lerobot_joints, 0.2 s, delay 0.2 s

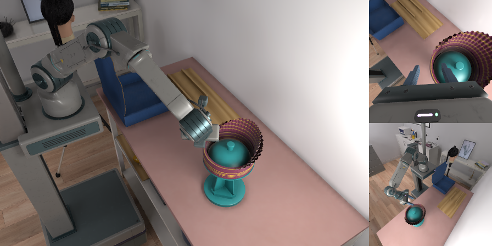R joints 57 47 -13 72 -138 -82 -136, 420 -472 299, 40 43 -81, 80 -60 8, 57. Torso joints 611. Base. Camera 13 -1092 1097, 34 62 -70, 88 -48 0
{"j1.pos": 57.2, "j2.pos": 47.3, "j3.pos": -12.8, "j4.pos": 71.9, "j5.pos": -138.0, "j6.pos": -81.9, "j7.pos": -135.7, "grip.pos": 51, "t1.pos": 611.5, "forward.pos": 0.0, "left.pos": 0.0, "turn_left.pos": 0.0}

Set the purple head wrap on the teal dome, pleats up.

{"j1.pos": 59.1, "j2.pos": 43.7, "j3.pos": -14.0, "j4.pos": 68.3, "j5.pos": -139.2, "j6.pos": -89.1, "j7.pos": -133.4, "grip.pos": 72, "t1.pos": 611.4, "forward.pos": 0.0, "left.pos": 0.0, "turn_left.pos": 0.0}
